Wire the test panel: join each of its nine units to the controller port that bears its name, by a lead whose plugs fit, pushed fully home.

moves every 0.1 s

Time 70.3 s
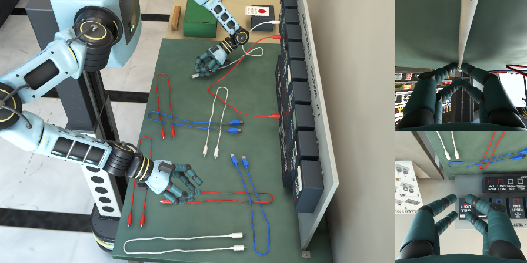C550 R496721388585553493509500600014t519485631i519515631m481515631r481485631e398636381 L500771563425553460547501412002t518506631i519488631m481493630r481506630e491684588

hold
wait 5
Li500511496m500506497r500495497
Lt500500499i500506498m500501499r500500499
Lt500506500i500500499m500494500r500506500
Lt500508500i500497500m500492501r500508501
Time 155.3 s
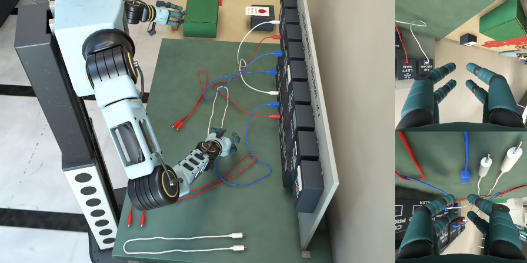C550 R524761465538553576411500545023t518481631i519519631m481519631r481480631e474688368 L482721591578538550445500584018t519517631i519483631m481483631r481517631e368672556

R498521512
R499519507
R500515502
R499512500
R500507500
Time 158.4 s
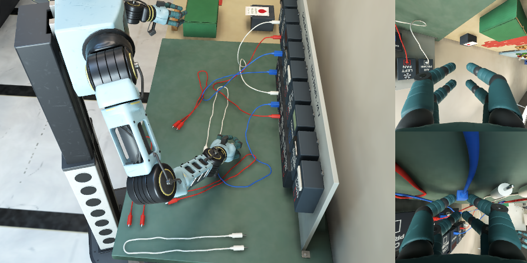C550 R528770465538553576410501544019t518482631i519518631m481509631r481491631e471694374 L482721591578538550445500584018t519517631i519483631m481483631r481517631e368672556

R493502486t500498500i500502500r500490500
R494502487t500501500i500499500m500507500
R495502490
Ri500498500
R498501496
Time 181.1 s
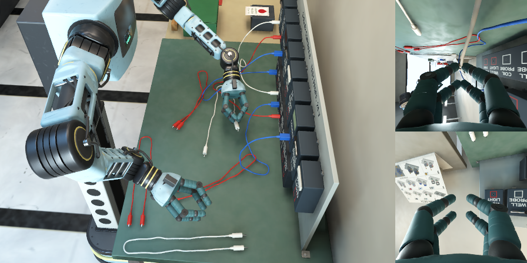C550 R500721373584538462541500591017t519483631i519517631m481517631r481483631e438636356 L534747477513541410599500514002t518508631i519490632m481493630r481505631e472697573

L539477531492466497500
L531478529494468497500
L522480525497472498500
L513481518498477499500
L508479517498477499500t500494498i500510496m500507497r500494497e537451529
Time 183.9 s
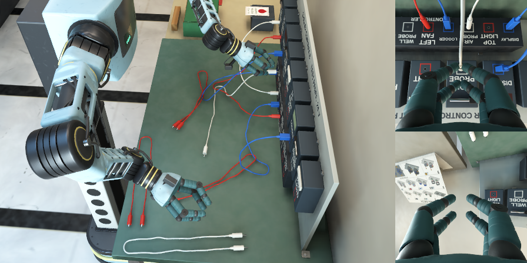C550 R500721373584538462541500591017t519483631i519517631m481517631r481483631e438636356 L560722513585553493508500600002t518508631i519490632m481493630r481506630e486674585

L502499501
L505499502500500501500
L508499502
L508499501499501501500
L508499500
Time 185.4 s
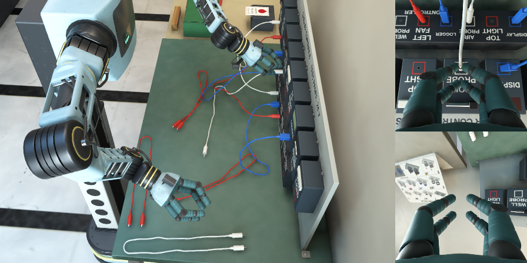C550 R500721373584538462541500591017t519483631i519517631m481517631r481483631e438636356 L566722513584554492509500600002t519508631i519490631m481493630r481506630e488673584

L516501501
L515501501
hold
hold
hold
hold
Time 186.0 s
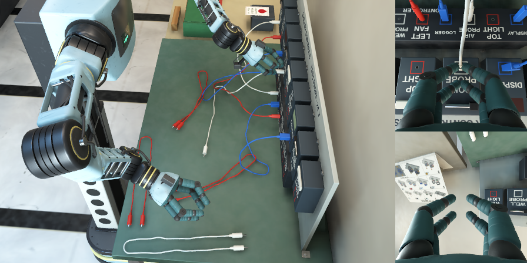C550 R499720373584538462541500591017t519483631i519517631m481517631r481483631e438636356 L568722513584554492509500600002t519508630i519490631m481493630r481506630e489673583

L506501501t500494498i500511497m500508497r500493497
L502501501
L499502502
L496502502m500507497
hold
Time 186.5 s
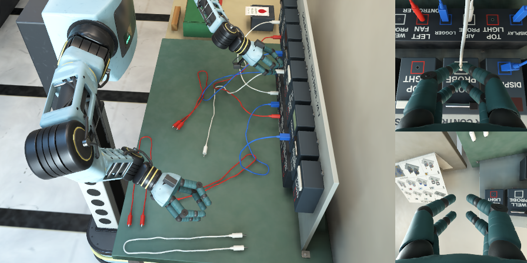C550 R500721373584538462541500591017t519483631i519517631m481517631r481483631e438636356 L567722513584554492509500600002t519508631i519490632m481494630r481506630e488673584

hold
Lt500492497i500511495m500508496r500492496
hold
L498501501
Li500512495r500491496
Lt500496498i500508496m500504498r500495498
Lt500502499i500501498m500497500r500503500
Lt500506500i500496499m500493501r500508501
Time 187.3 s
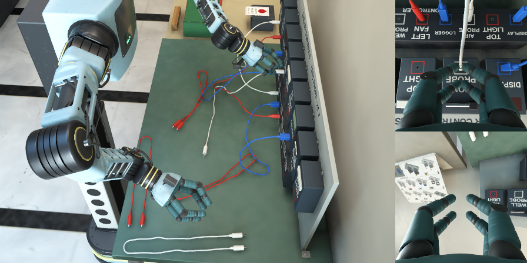C550 R500721373584538462541500591017t519483631i519517631m481517631r481483631e438636356 L567722513584553492509500600003t519509631i519490631m481493630r481506630e488673584

Lt500506500i500496500m500493501r500508501
Lt500505501i500496500
Lt500502500i500498500
hold
L498499501
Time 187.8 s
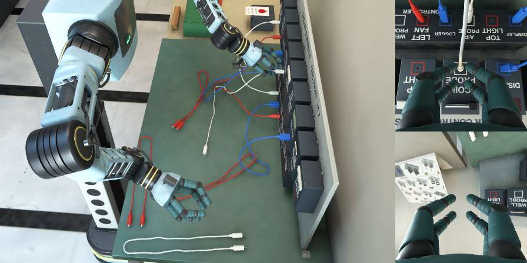C550 R500721373584538462541500591017t519483631i519517631m481517631r481483631e438636356 L567723513584553492509500600013t519514631i519486631m481486631r481514631e488674584

L493495501
L485489502
L475482503500499499500
L466478502500500499500e492491513
L456486493500506499500
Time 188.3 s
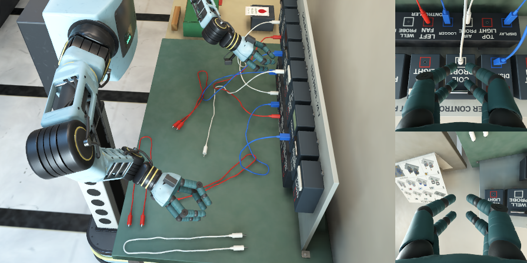C550 R500721373584538462541500591017t519483631i519517631m481517631r481483631e438636356 L558717513585553492509500600013t519514631i519486631m481486631r481514631e486672587

L449499483500513500500
L448517472500520500500
L450528466500525500500
L454535463500529500500
L457536464500532500500
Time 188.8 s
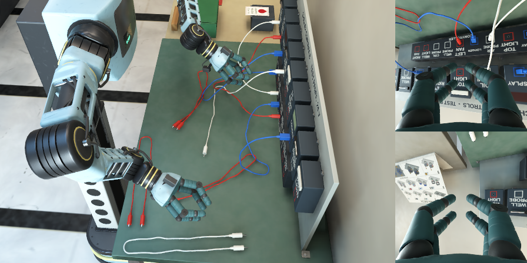C550 R500721373584538462541500591017t519483631i519517631m481517631r481483631e438636356 L536725500578553465541499591013t519514631i519485631m481486631r481514631e480674591

L461533467500534500500
L465529471500535500500e500497503
L470525476500536501500
L474522479500536501500
L477521481500536501500
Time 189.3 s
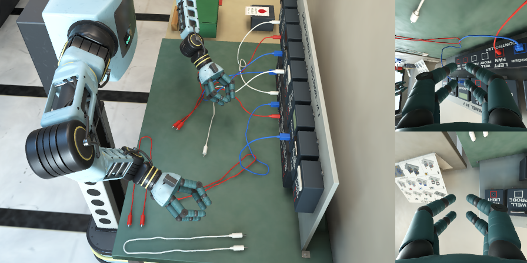C550 R500721373584538462541500591017t519483631i519517631m481517631r481483631e438636356 L522737487550553432581499559013t519515631i519485631m481486631r481514631e480673591

L477520482500536500500
L478519482500536500500
L478519482500536500500
L479519481500535501500
L480520480501533501500
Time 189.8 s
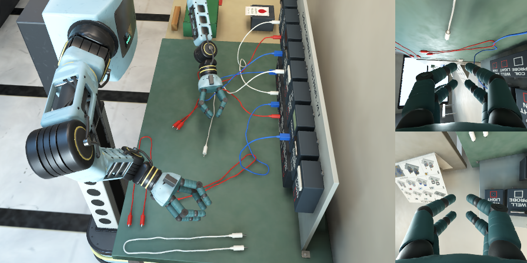C550 R500721373584538462541500591017t519483631i519517631m481517631r481483631e438636356 L512746478509553415600500510013t519515631i519485631m481486631r481514631e488672585

L482520478501529500500
L484520478501523500500
L488517479500514500500
L493514483
L496508489
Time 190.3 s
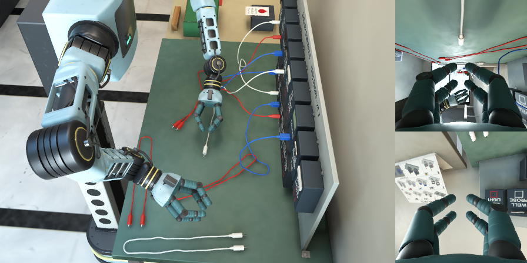C550 R500721373584538462541500591017t519483631i519517631m481517631r481483631e438636356 L506754469486553416599500484013t519515631i519485631m481486631r481514631e495676572

L498504495
hold
hold
L499500501
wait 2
L499508499
L499517498
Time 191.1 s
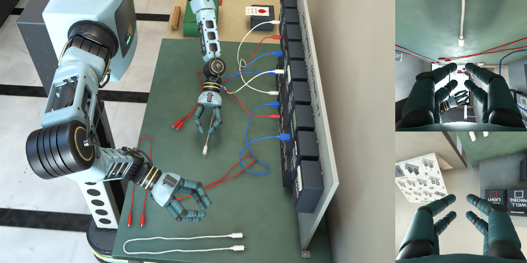C550 R500721373584538462541500591017t519483631i519517631m481517631r481483631e438636356 L506755468487553416599500484013t519515631i519485631m481486631r481514631e495677570

L498526496
L499528496500501500500
L499528497
L499524498
L498519499
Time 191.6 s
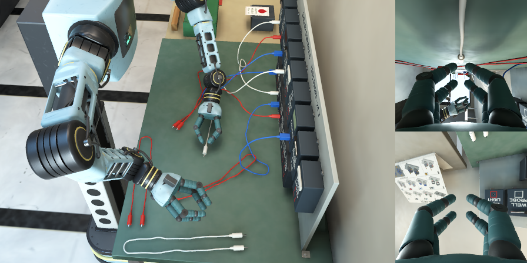C550 R500721373584538462541500591017t519483631i519517631m481517631r481483631e438636356 L506767466485553416599500483013t519515631i519485631m481486631r481514631e492686564

L499513500
L499508500
hold
hold
hold
hold
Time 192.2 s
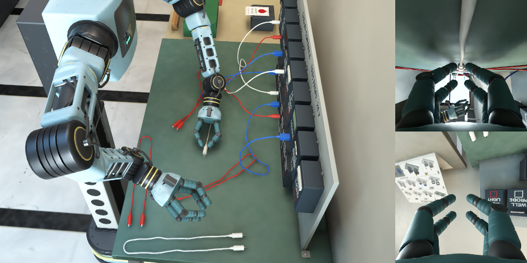C550 R500721373584538462541500591017t519483631i519517631m481517631r481483631e438636356 L505771466486553416599500483012t518514631i519485631m481486631r481514631e490688562

Lt500500501
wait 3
L499501501t500494500i500505501m500506500r500494500
hold
Lt500494500i500505500
Lt500494500i500506500m500506500r500494500
Lt500498499i500504498m500503499r500497499
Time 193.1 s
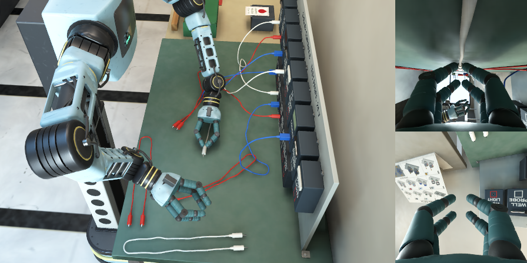C550 R500721373584538462541500591017t519483631i519517631m481517631r481483631e438636356 L505770466485553416599500483004t518508632i519488632m481492631r481508631e491688562

Lt500495497i500509496m500507496r500493496
L500501501t500494497i500511495m500508496r500492496
L500500501i500512495m500509496r500491496
Lt500494498m500508497
L500501501
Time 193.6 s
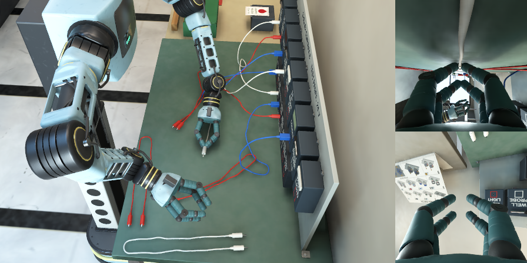C550 R500721373584538462541500591017t519483631i519517631m481517631r481483631e438636356 L505770466485553416599500483002t518507631i519488631m481494630r481506630e491688562

hold
hold
hold
hold
L500493501
L500485501500499499500
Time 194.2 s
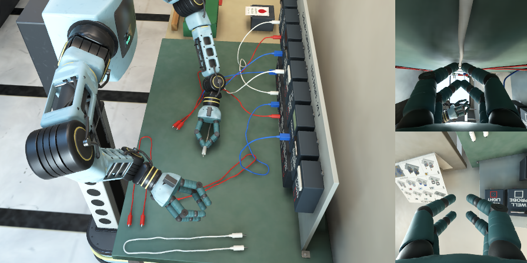C550 R500721373584538462541500591017t519483631i519517631m481517631r481483631e438636356 L506770466486553417599500483002t518507631i519489631m481494631r481506631e491688562

L500472501500497500500t500495498i500510497m500506497r500494497
L499465501500493500500t500497498i500507498m500504498r500496498
L499467500500484500500
L500474498499476500500
L502482497499470500500t500495498i500508497m500505498r500495498
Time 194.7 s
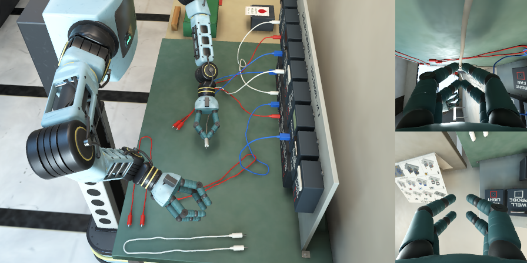C550 R500721373584538462541500591017t519483631i519517631m481517631r481483631e438636356 L506757465504553416600500504003t518508631i519489632m481494631r481506631e492681571

L502489498499468500500i500509497m500506498r500494498
L502492498500467500500t500494498i500510496m500507497r500493497
L502494498500467499500i500511496r500492497
L503495498500466499500t500493497m500508496r500492496
L503495498499466499500
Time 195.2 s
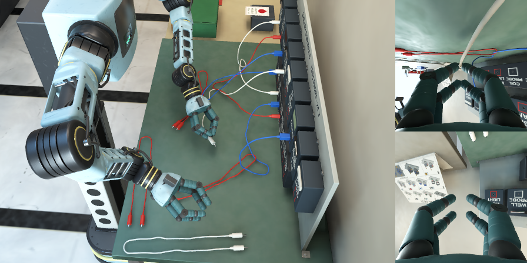C550 R500721373584538462541500591017t519483631i519517631m481517631r481483631e438636356 L509754464544554428586500551002t518508631i519489632m481494631r481506631e480692574

L502495497499466499500
L502495497499466500500
L502495497500466500500e474527466
L503496497500466500500e477524461
L505496497500466499500e478522455
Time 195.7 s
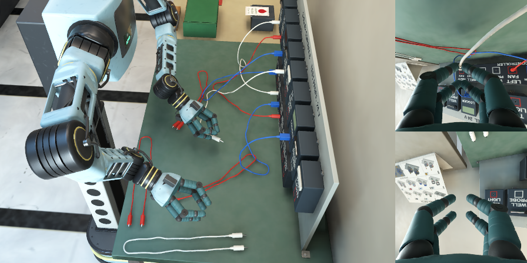C550 R500721373584538462541500591017t519483631i519517631m481517631r481483631e438636356 L511752463573553457550500586002t518508631i519489632m481494630r481506630e467704563

L508496496500466499500e480518451
L521496495500467499500
L536498494500470500500
L551501494500479500500
L560503495500489500500
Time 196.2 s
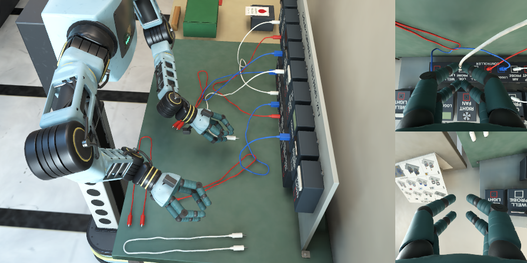C550 R500721372584538462541500591017t519483631i519517631m481517631r481483631e438636356 L526751461585553491510500599002t518508631i519489632m481494630r481506630e464708542

L563504496500496500500
L562504496
L555503496
L546502496
L535502497
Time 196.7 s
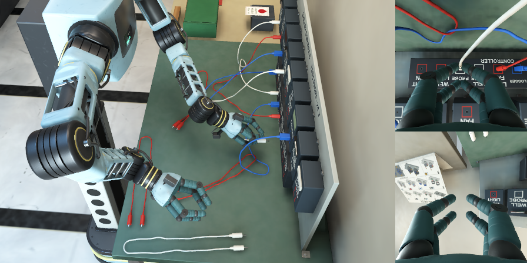C550 R500721373584538462541500591017t519483631i519517631m481517631r481483631e438636356 L550753459585553494508499600002t518508631i519489632m481494630r481506630e474703532

L525501498
L515500499
hold
L502500501t500495498i500508497m500505498r500495498
Lt500496499i500506498m500503499r500496499
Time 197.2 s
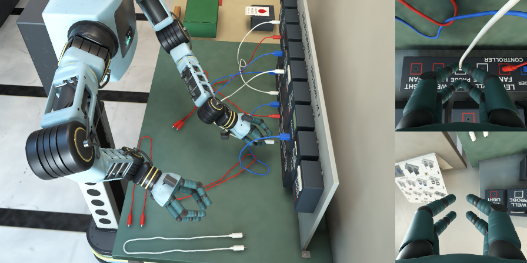C550 R500721373584538462541500591017t519483631i519517631m481517631r481483631e438636356 L555754459585553493509500600002t518508631i519489632m481494630r481506631e477701529

hold
Li500507497
Lm500504498r500496498
hold
hold
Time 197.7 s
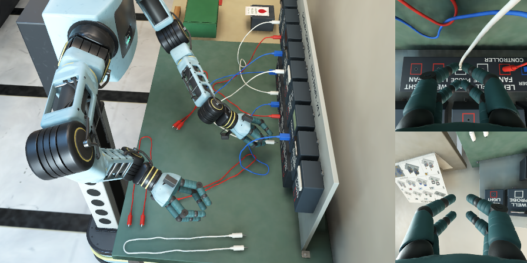C550 R500721373584538462541500591017t519483631i519517631m481517631r481483631e438636356 L556754459585553493509500600002t518508631i519489632m481493631r481506631e477701528

L502498501
L504498501
L507498501
L507498501499500500500
L507499501
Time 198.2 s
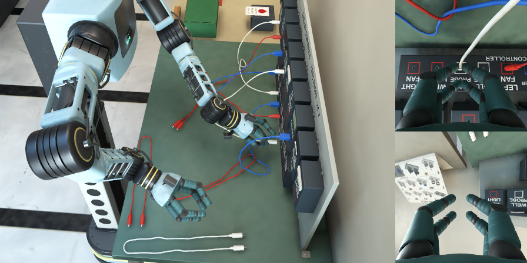C550 R500721373584538462541500591017t519483631i519517631m481517631r481483631e438636356 L558753459585553493509500600002t518508631i519489632m481493631r481506631e478700528

L505499501
L503499501
L501499501
hold
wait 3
L504500501
